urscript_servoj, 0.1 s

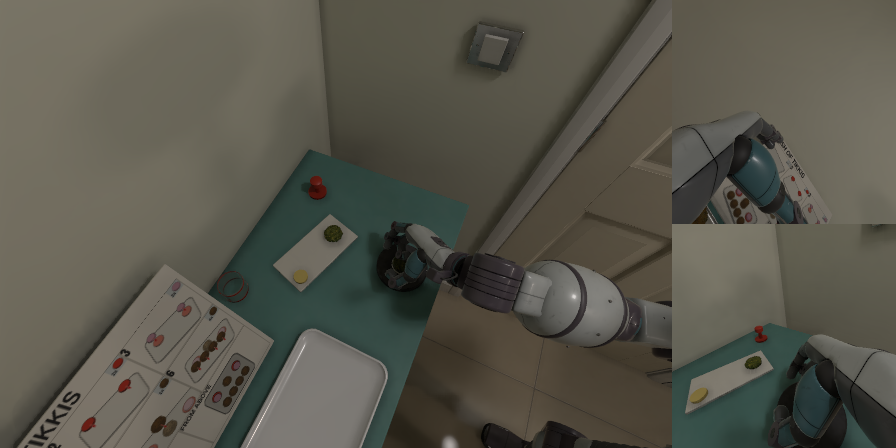R joints 10 13 -15 115 -19 -76 93, 648 -212 51, 55 27 -79, 45 -89 1, 31, tips 24 23 135, 24 93 137, 8 55 93. L joints -4 56 -3 102 38 16 103, 640 442 251, 60 -79 11, -78 -61 -14, 119, tips 21 13 152, 30 -130 154, 6 -130 154. Torso joints 569. Base. Camera 578 119 767, 26 -44 -86, -89 -45 -4
servoj([0.1757, 0.2332, -0.2542, 2.0002, -0.3351, -1.3181, 1.6284]) # right
rq_move(189) # right
set_thumb([0.024, 0.023, 0.135]) # right
set_index([0.024, 0.093, 0.137]) # right
set_middle([0.008, 0.055, 0.093]) # right
servoj([-0.0730, 0.9697, -0.0439, 1.7835, 0.6705, 0.2784, 1.7908]) # left
rq_move(0) # left
set_thumb([0.021, 0.013, 0.152]) # left
set_index([0.030, -0.130, 0.154]) # left
set_middle([0.006, -0.130, 0.154]) # left
set_torso([0.569])
set_base([0.000, 0.000, 0.0000])

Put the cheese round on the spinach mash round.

servoj([0.2815, 0.2164, -0.3124, 1.9003, -0.3379, -1.3221, 1.6543]) # right
set_index([0.024, 0.093, 0.136]) # right
servoj([-0.0743, 0.9713, -0.0402, 1.7858, 0.6713, 0.2794, 1.7915]) # left
set_torso([0.568])
set_base([0.000, 0.000, -0.0001])
